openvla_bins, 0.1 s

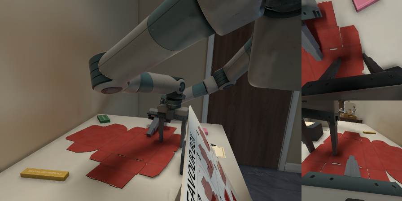R -6 164 932, -40 59 -70, -90 -13 41, 0. L 92 187 858, -3 96 26, 90 14 -41, 87. Base. Camera 393, 2 -97 -23

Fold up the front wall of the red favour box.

128 128 128 128 128 128 0 126 124 127 144 130 122 169 128 128 128
